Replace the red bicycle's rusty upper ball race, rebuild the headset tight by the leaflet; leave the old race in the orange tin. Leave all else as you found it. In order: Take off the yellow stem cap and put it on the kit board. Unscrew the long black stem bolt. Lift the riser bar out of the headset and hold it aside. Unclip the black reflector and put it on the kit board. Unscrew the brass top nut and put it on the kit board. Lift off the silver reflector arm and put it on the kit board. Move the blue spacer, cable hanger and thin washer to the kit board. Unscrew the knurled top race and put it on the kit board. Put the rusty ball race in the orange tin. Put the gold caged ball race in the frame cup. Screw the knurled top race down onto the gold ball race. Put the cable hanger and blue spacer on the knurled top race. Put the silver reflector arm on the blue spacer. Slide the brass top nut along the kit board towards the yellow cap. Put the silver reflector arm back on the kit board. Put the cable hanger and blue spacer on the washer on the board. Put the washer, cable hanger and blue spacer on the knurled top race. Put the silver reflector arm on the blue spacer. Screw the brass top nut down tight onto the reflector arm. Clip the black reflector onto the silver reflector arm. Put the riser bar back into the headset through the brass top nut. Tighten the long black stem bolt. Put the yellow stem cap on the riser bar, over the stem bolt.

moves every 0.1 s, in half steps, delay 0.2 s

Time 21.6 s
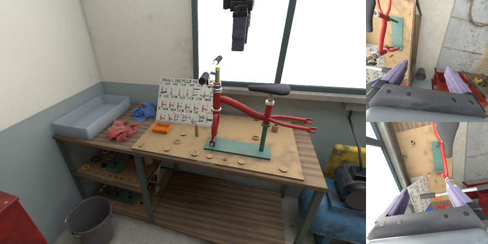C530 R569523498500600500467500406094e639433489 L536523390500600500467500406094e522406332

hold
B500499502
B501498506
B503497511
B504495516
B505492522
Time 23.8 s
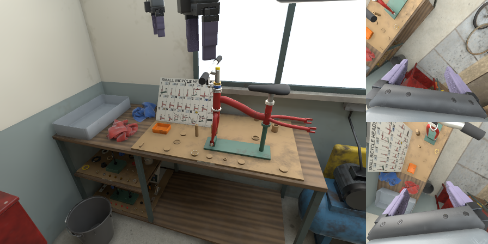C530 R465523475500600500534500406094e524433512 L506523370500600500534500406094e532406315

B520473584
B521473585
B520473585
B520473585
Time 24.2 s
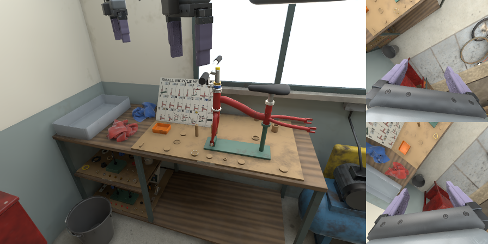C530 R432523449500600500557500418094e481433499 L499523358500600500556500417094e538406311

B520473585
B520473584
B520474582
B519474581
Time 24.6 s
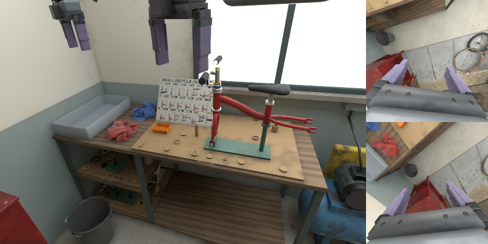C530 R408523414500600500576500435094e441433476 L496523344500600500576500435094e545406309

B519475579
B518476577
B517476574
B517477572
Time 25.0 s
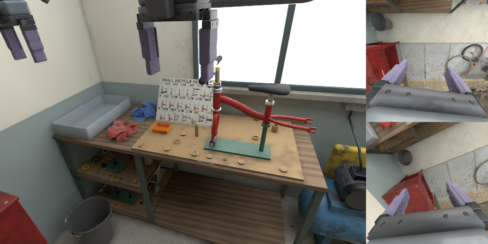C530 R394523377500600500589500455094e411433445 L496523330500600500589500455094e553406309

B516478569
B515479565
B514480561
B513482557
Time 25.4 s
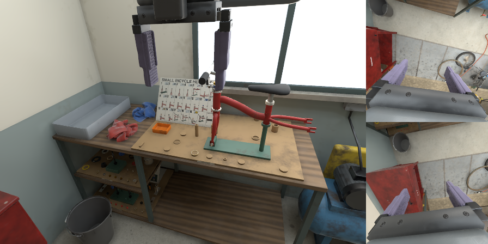C530 R389523344500600500597500475094e392433414 L499523319500600500597500475094e559406310

B512483553
B511484548
B510486543
B509487538
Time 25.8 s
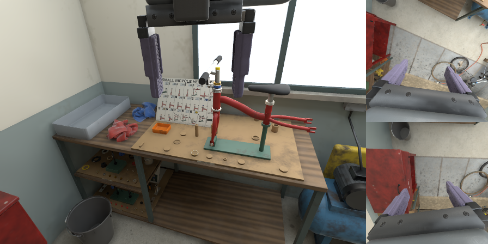C530 R390523317500600500600500491094e381433386 L503523311500600500600500491094e563406312

B507489534
B506491529
B505493523
B504494517
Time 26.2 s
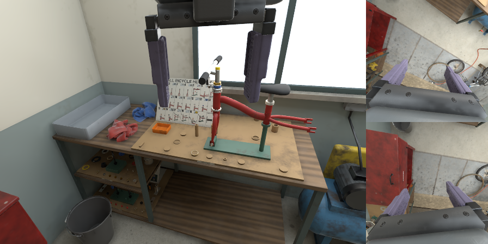C530 R393523300500600500600500502094e377433368 L506523306500600500600500502094e566406313

B502496512
B501498506
B500499503
B498500505
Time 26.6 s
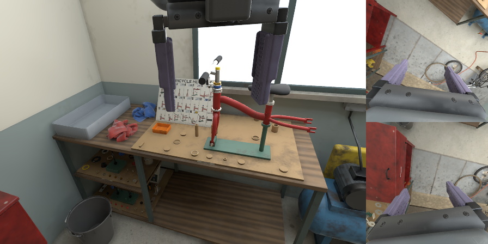C530 R395523294500600500600500506094e376433362 L507523305500600500600500506094e567406314

B496499510
B494499516
B491499522
B489498527
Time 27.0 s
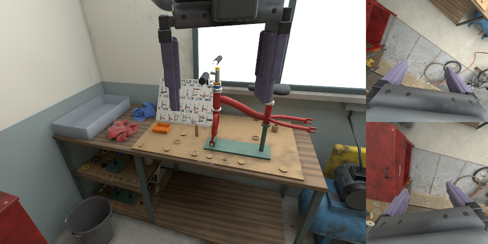C530 R397523292500600500600500509094e376433359 L509523306500600500600500509094e568406317

B487497532
B485497537
B483497543
B482497547
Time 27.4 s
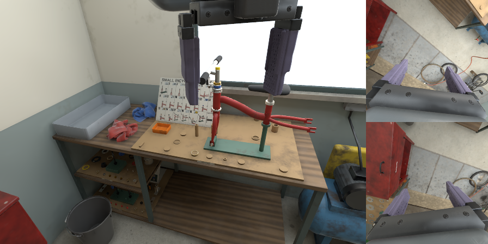C530 R405523287500600500598500518094e378433351 L515523311500600500598500518094e573406328

B480496551
B478496556
B476495560
B475495564
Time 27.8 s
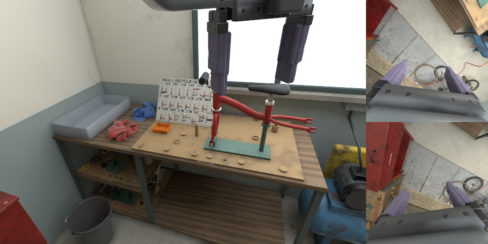C530 R419523279500600500594500533094e382433339 L524523320500600500594500533094e579406346

B474494567
B472494571
B471494573
B470494576
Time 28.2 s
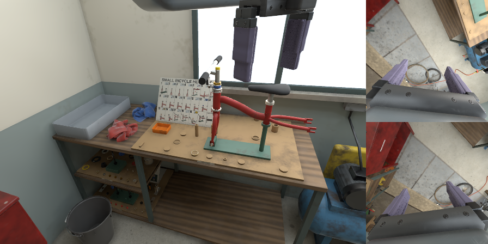C530 R439523272500600500585500552094e391433323 L534523334500600500585500552094e582406371

B469493578
B468493581
B468493583
B467493584
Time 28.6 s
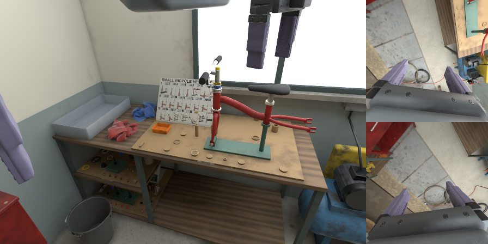C530 R463523270500600500571500571094e405433308 L541523353500600500571500571094e579406400

B467492584
B467492584
B466492585
B466493585
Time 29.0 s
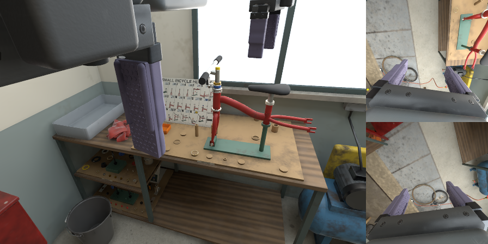C530 R490523274500600500550500587094e423433296 L543523374500600500550500586094e568406429

B467493584
B468493583
B468493582
B468493581
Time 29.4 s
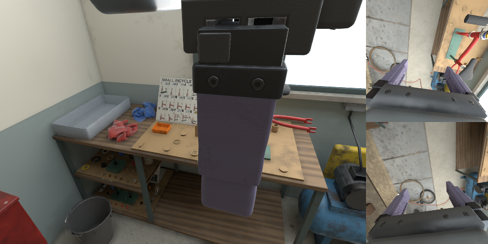C530 R514523285500600500526500596094e444433289 L540523395500600500526500596094e550406455

B469493579
B470493576
B471494573
B472494570
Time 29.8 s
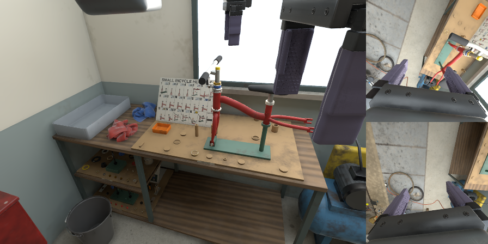C530 R533523301500600500502500600094e464433288 L532523414500600500502500600094e527406474

B474494568
B475495564
B476496560
B478496555
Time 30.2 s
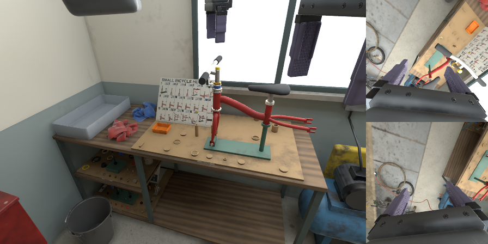C530 R547523317500600500481500598094e482433290 L522523428500600500481500598094e505406486

B480496551
B481496547
B483497543
B485497538
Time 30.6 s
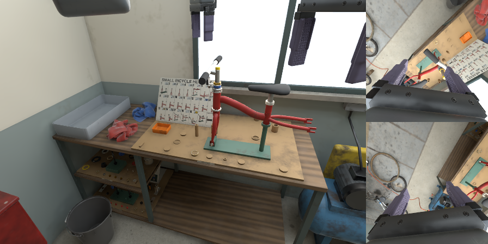C530 R554523332500600500466500594094e495433295 L512523437500600500466500594094e486406491

B488498532
B490498526
B491499521
B493499516
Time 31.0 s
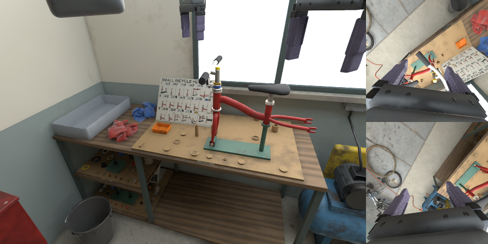C530 R558523342500600500457500590094e502433299 L506523442500600500457500590094e474406493

B496499511
hold
hold
hold
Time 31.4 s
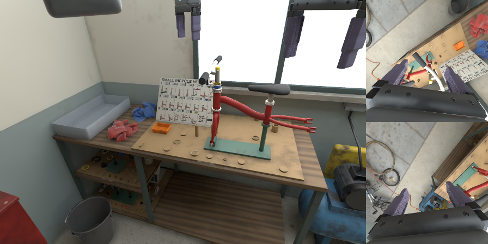C530 R559523345500600500453500589094e505433300 L503523443500600500454500589094e470406494

hold
B499498502
B495490510
B489480520
B487476523
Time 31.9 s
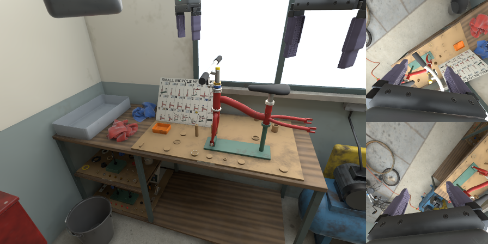C530 R560524345500600500453500588094e506433299 L503523443500600500453500588094e469406492

B491483516
hold
hold
hold
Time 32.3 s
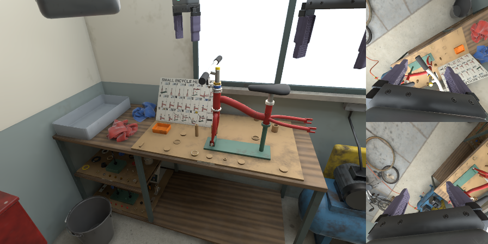C530 R563523343500600500448500586094e512433295 L502523438500600500448500586094e466406486

hold
hold
hold
hold
hold
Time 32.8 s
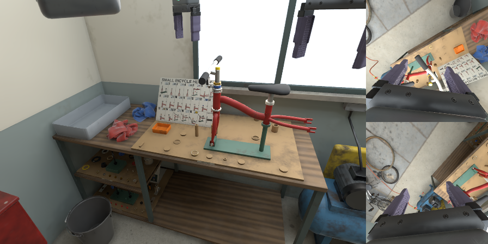C530 R563523343500600500449500586094e512433295 L502523438500600500449500586094e466406486

R498502504502500500500
R496506506506500502500
R496508508506500502500e498518492
R495508512508500502500e498524490
R493512514510500502500e498524492
R493514518512500505500e498526490
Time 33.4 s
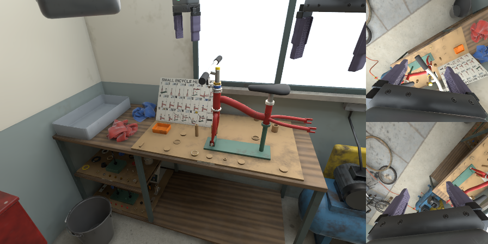C530 R562525345499600504449496586094e511437294 L502523438500600500449500586094e466406486

R491514524514498505500e500532492
R491514530514498505500e500536490
R488516538516496505500e502540492
R488516544518494505500e504542494
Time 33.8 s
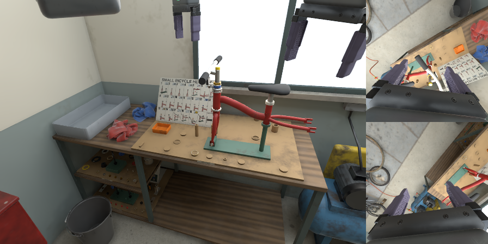C530 R561528349496599513448487584094e511443292 L502523438500600500449500586094e466406486

R488514550518492505500e510544500
R489512558520492505500e512544503
R487512565520490507500e518544505
R487508571520486507500e525548515
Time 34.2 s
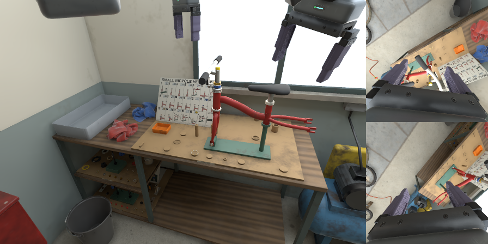C530 R558531359491596526445474579094e513453291 L502523438500600500449500586094e466406486

R485504577520484505500
R484500581520482503500e527544519
R482496585520480503500e535536526
R482488589518478503500e539528534
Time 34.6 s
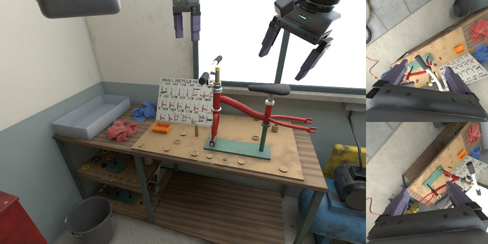C530 R555532376483591538438460568094e519463295 L502523438500600500449500586094e466405486

R480484589516474503500e542526542
R478480589516472501500e544520546
R476476587514472499500e544506548
R472472583510470496500e542500552
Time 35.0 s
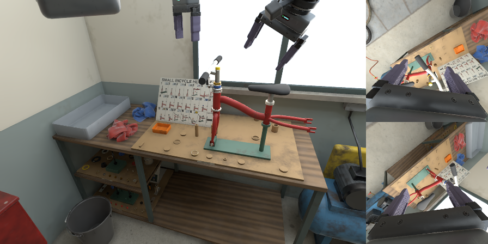C530 R551530395474585546428451550094e528469304 L502523438500600500449500586094e466406486

R473470577508470494500e546488556
R473470571506470492500e542480556
R475470563504470492500e539472558
R475470557500470490500e537466562
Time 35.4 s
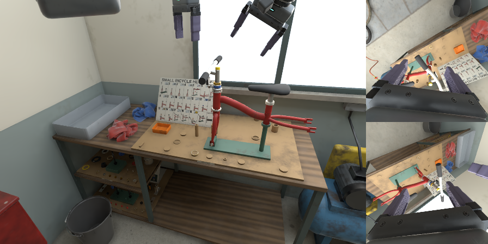C530 R545524413466582545418451528094e538467316 L502523438500600500449500586094e466406486

R478470549499472488500e531454557
R480472541497472486500e525448557
R487472531495474486500e517440559
R491472526493476484500e514438551
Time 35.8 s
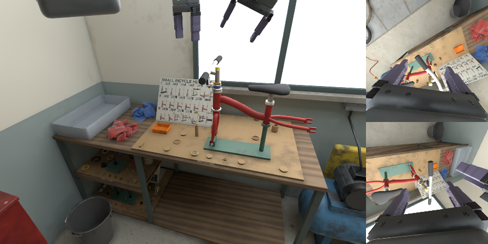C530 R540517425464585538410458509094e545457329 L502523438500600500449500586094e466406486

R493474520491478484500e508434550
R497476514489480483500e502430548
R504476508489484481500e496432542
R508476502489486481500e490432536
